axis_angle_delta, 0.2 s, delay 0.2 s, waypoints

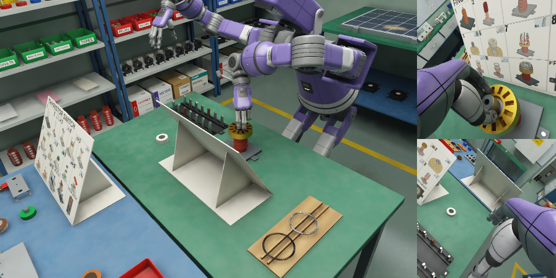R 445 -466 337, 0 0 -100, 97 25 0, 96, tips 15 -12 123, 21 106 124, 4 106 125, -13 107 122. L 461 6 135, -1 0 -100, -61 -79 1, 33, tips 15 -23 125, 23 -71 125, 6 -71 125, -10 -40 66. Base. Camera 1175 740 794, -49 -65 -58, -76 64 -7

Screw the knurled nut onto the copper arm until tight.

right position: 0.0 0.0 0.0; rotation: 0.10 -0.04 -0.99 0.9
left position: -0.1 -0.1 -0.1; rotation: 0.01 0.01 1.00 35.7; gripper: 3.3; thumb: 0.0 0.0 0.0; middle: 0.0 -0.1 0.0; ring: 0.0 0.0 0.0
base: 0.0 0.0 0.0
